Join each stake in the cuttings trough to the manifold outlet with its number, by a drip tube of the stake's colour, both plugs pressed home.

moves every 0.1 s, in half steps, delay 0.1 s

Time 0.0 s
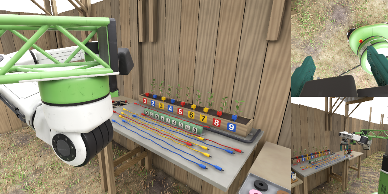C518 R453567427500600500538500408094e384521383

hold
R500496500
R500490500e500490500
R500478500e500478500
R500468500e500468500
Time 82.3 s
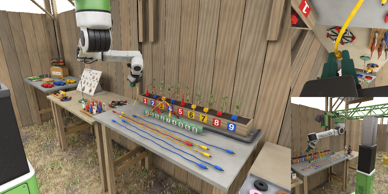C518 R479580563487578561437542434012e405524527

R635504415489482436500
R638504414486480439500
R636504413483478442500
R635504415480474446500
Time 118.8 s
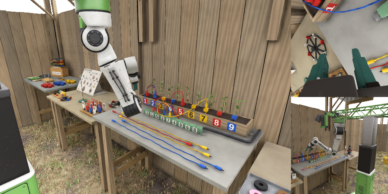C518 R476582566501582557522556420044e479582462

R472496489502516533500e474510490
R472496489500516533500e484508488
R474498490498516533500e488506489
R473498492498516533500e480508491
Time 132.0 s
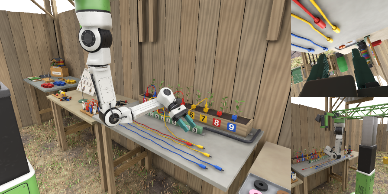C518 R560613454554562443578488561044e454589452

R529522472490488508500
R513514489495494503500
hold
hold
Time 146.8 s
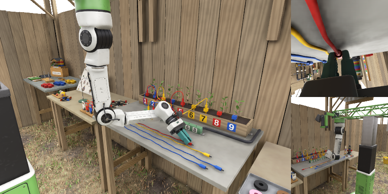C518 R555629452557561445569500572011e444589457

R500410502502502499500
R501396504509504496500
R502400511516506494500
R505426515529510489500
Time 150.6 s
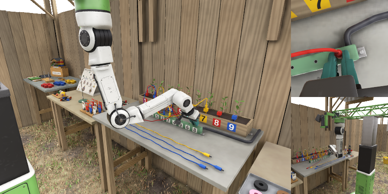C518 R573621487547578541566500425011e464588444

R494534501494502507500
R494534499
R497536497
hold
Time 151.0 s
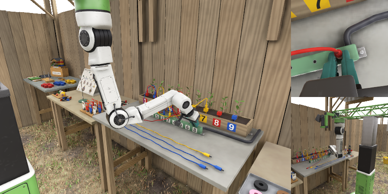C518 R573621487548577541565500424012e463588444

R494532499
R496514499
R498498500496500507500
R498494500
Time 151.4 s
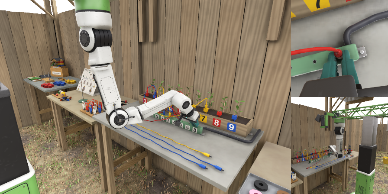C518 R573622487547578541565500424012e463588444

hold
hold
R500494500500500500512
hold
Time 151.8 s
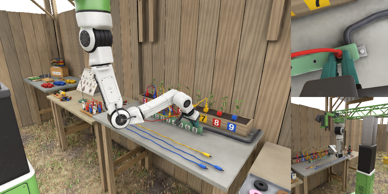C518 R573622487546580539565500424012e465588443

hold
hold
hold
hold
R497500497
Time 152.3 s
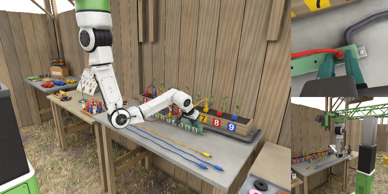C518 R573621487546580540565500424024e465587443

R493494494
R486486489
R475470477
R463452466
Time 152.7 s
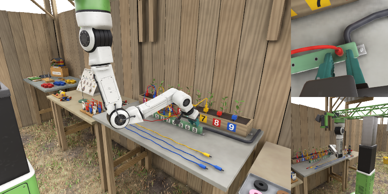C518 R571619486546580540565500424024e462588445

R455436463
R451428464500500500520
R446430475
R438438491
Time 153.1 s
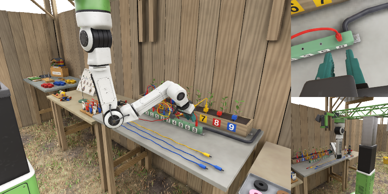C518 R562607479546579540565500424024e456589448

R425452521
R408464548e428496561
R386478574e395486578
R366492589500500502500e364470587
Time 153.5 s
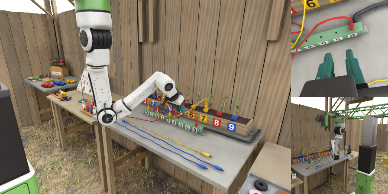C518 R547596482546579540565500424024e445589458

R353508601502502509500e344452584
R347520606506506518500e342436569
R343530608515516539500e366426563
R341536608521526560500e395422570
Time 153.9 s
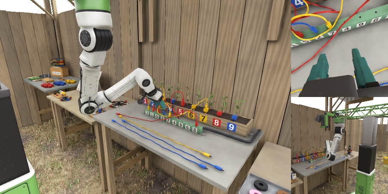C518 R517597502542581541563506423044e414580476

R343538608522536581500e427414590
R345536609519544595500e452406606
R346534609511546601500
R350534610500546603500
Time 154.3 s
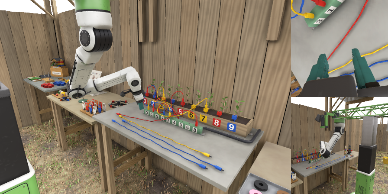C518 R484605525507588547528544415044e397561493

R364532605488544604500
R382532597478540602500
R409530579472532592500
R434528560471524579500
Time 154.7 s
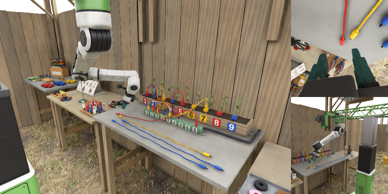C518 R456612548459578548466535413044e400541516

R463524536477516554500
R481518518484508531500
R492512506493504513500
R498508501497502503500
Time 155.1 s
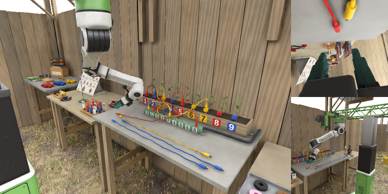C518 R446617557434562543446502416044e413537525

hold
hold
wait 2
R500502500500500500477
R498508500
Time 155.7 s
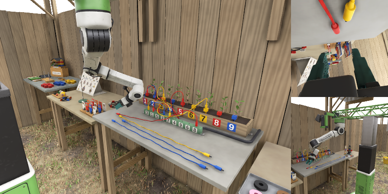C518 R445618557434562543446500416044e414537525

R496518501500498500500
R493528503
R493534504
R495536503502498500500
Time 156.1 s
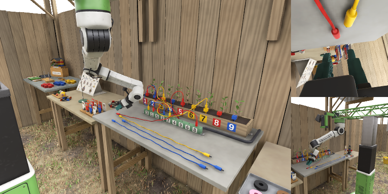C518 R445622558433562542446500416024e415539524

R498536501
R498534500500500500500
R500524500
R500512500
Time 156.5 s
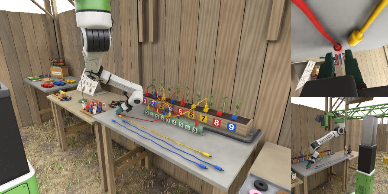C518 R444630558433561542447500415021e417544522

R500504500
hold
hold
R500498500500500500479
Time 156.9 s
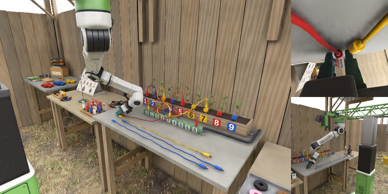C518 R444631558433561542447500415021e418544522

hold
hold
hold
hold
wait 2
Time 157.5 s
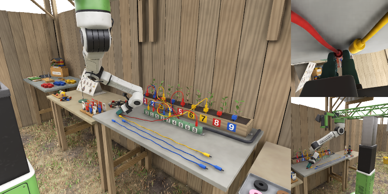C518 R444631558433561542447500415013e418544522

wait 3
R500494500
R500484500
R500460500
R501436502500500498500
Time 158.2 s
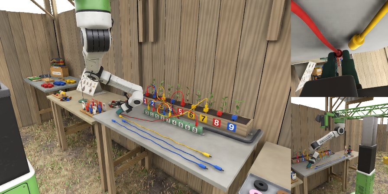C518 R444627558433561542447500415012e416542523

R506414508501500494500
R511400513502500492500
R521394524506500485500
R531394532508500477500e471428518
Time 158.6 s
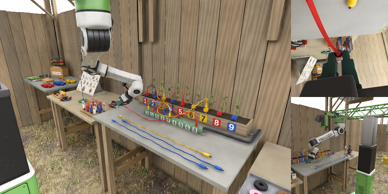C518 R446610560436564543447504416012e411534525

R543394537508500465500e472420516
R557398536508500457500e468436505
R571412529509496447500e465468492
R585432522508494440500
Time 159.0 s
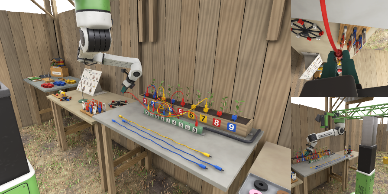C518 R458586568459578547453526416012e403518527

R601460508507494436500
R617482493506492433500e500568475
R633498476501488434500e522588478
R644504464496486437500
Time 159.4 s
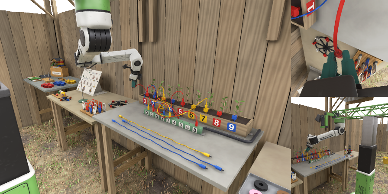C518 R479580568491587548473545415012e401525524

R653506454493484443500
R657504447492482447500
R653504438489480450500
R647502428486478454500e588566486
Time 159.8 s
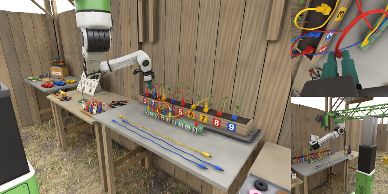C518 R511581558522587544503545411012e414542522

R635502417485476459500e591558483
R627502407484474463500e592556477
R619502399483472467500e595552471
R613500395482472471500e600546468
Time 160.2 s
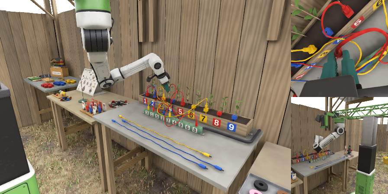C518 R539582540539583540530530409012e434555519

R610500393483472475500e605536465
R610500393485474478500e609524464
R610500393486476482500e613512465
R607500394487478485500e615502466
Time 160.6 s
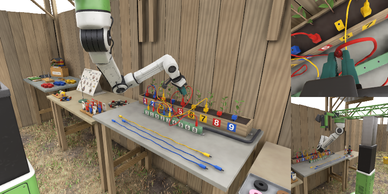C518 R565582514545581538554510416012e462563510

R602500399491482487500e611494465
R596498408492488490500e603486465
R586498424495492495500
R579498443497496497500
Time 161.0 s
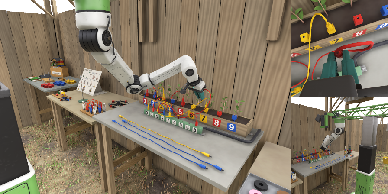C518 R586582495546580538563501422012e485561502

R575502471499498498500
R572508499
R565520520
R558532534
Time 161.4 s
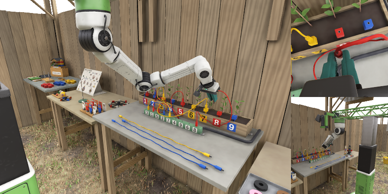C518 R601585492546580538564500423012e497555498

R551540545e523480499
R546542548
R535540541
R525536533
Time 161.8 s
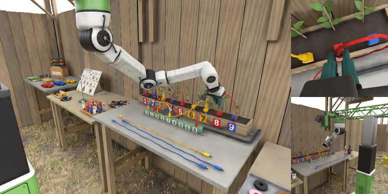C518 R611594500546580538564500423012e502552496

R513526522
R506516510
hold
hold
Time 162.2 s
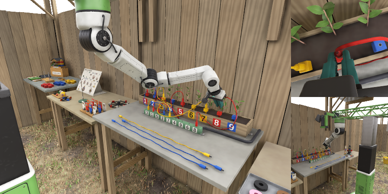C518 R613598503546580538563500423012e503552495

hold
hold
R500504500
R500508502500500498500
R498514501
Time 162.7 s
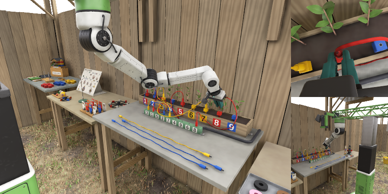C518 R613599503547580538563500423012e503552495

R498516501500500498500
R500516500
R500518500
R499524498
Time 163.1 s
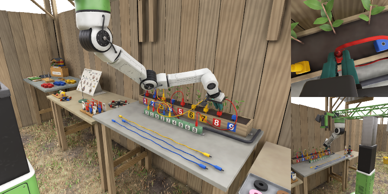C518 R613602503547579538563500423012e502553495

R499530498500500502500
R499538498497500503500
R497540495
R495544497
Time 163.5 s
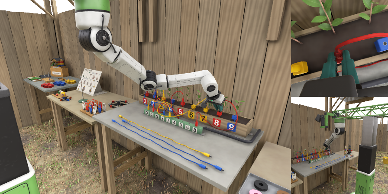C518 R613603503548578539564499423013e502554494

R490544498
R493544496
R495542497493500511500
hold
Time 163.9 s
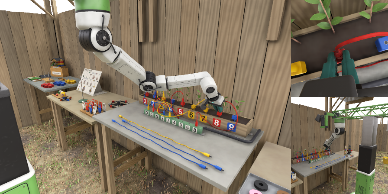C518 R613605503549577539563499423013e501555493

R495532497
R494514499496500507500
R496498499497500505500
R496494499
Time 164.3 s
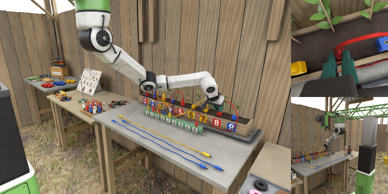C518 R613605503548579539563500423012e502555493

hold
hold
R499494498500500500512
hold
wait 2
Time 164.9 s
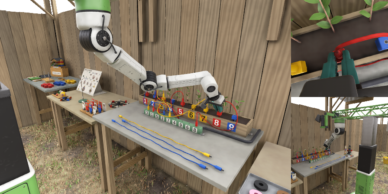C518 R613605503547579538563499423012e502555493

hold
hold
R498498500
R495494497e498496508
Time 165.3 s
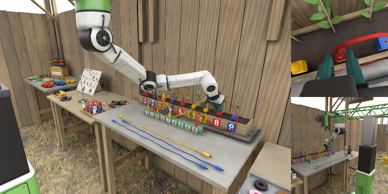C518 R612604503547579538563500423024e502554494

R486486489
R471468477
R453454462
R445442454
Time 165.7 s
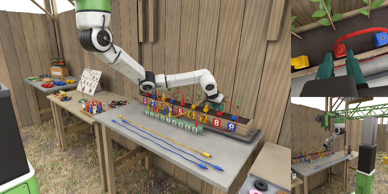C518 R609601500547579538563500423024e499555495

R439440446500500502520
R432440441496498499500
R429446434493494496500e471520499
R438460432483488492500
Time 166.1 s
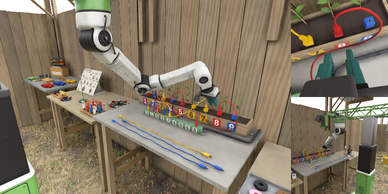C518 R596589490548580537563498423024e492561497

R449476428470482487500
R456488426455474483500
R463494423443468480500
R466496420435462480500e461552441
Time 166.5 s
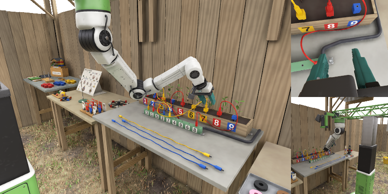C518 R585582475551582527571477434044e485568491

R468496418428458483500e461548437
R468494418425456488500e462544435
R470494419424456492500e460538435
R470496421422458498500e461532439
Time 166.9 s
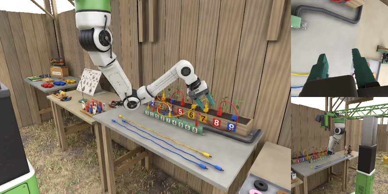C518 R577581456557582497581443486044e475580475

R469502425421460504500e459530441
R470520427422462510500e451530437
R475542432423462514500
R483568442426466517500
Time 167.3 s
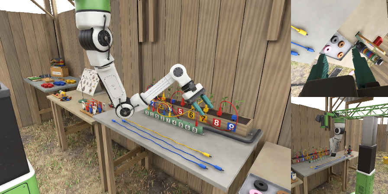C518 R571583442559576472580450535044e468585465

R490588455434472519500
R499598471446478520500
R502598482459484517500
R504594491475490510500
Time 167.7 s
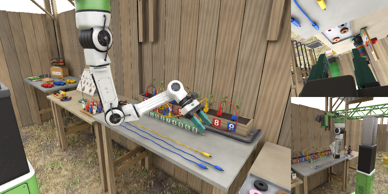C518 R569600432557565450573487567044e457589453

R501584496486496505500
R500558498
R500530500
R500512500
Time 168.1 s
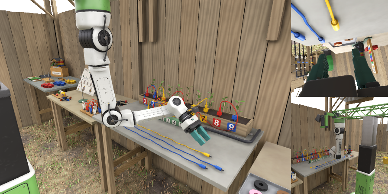C518 R569617430556561444570500571044e454589450

hold
hold
R500498500
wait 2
R500502498500500500477
